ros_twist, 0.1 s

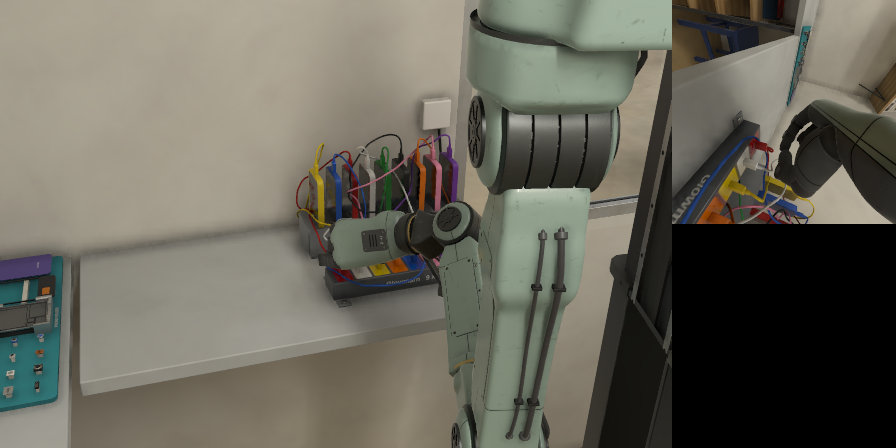R 247 -496 941, 23 -87 -44, 97 25 0, 0, tips 22 47 127, 27 64 130, 9 55 72, -14 52 65. Camera 285 672 1612, -2 -88 -47, -100 2 -1

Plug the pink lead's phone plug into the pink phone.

twist: {linear: {x: 0.014, y: -0.012, z: -0.040}, angular: {x: 0.00, y: 0.00, z: 0.00}}
gripper: {position: 0.000}
thumb: {thumb_x: 0.009, thumb_y: 0.057, thumb_z: -0.030}
index: {index_x: 0.011, index_y: -0.053, index_z: -0.031}
middle: {middle_x: 0.000, middle_y: -0.003, middle_z: 0.023}
ring: {ring_x: 0.000, ring_y: -0.005, ring_z: 0.016}
